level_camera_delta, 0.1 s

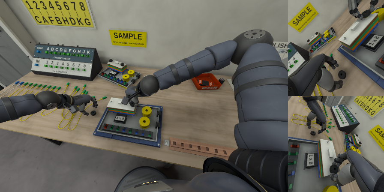R -61 443 345, -1 100 0, -67 -1 74, 23, tips 15 27 124, 24 65 125, 7 64 125, -10 41 58, -21 40 53. L -312 495 338, 0 100 0, -42 0 -91, 44, tips 15 -17 125, 24 -76 125, 6 -76 125, -10 -40 66, -21 -39 59. Base. Head -15 48. Camera 1333, 0 74 67, 100 0 0

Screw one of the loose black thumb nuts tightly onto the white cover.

R500500500500501500486t501512497i499494498m500495498r500500499l500500499 L500500500t500500500i500500500m500500500r500500500l500500500 B500500500
